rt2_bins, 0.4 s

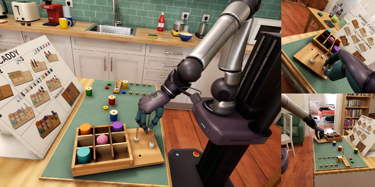R 445 197 910, 3 0 -100, 98 20 3, 7, tips 14 33 124, 24 55 126, 6 55 125, -10 43 56, -22 42 51. Base. Camera 551 626 1310, -13 -84 -52, -99 10 10

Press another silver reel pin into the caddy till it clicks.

0 128 127 119 127 130 128 255 128 128 128 128 128 128 128 128 128 128 128 128 128 128 128 128 128 128
